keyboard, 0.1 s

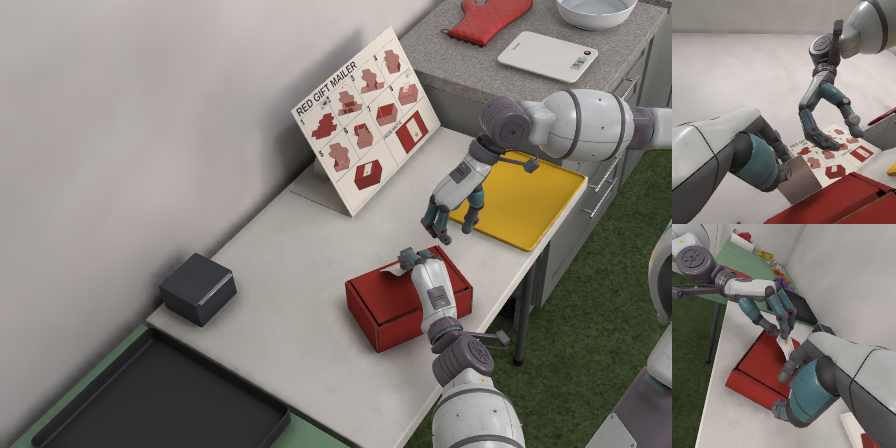R 154 1185 1190, 0 100 0, -91 0 -41, 30, tips 21 33 153, 30 83 154, 6 83 155. L 61 1180 1088, -31 47 83, 17 88 -43, 0, tips 22 -51 152, 30 -67 153, 5 -66 155. Base. Camera 1338, -6 69 72, 100 8 0

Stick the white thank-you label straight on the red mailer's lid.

R> a18 f4 s8 L> d2 f7 s4 index 0 1 0
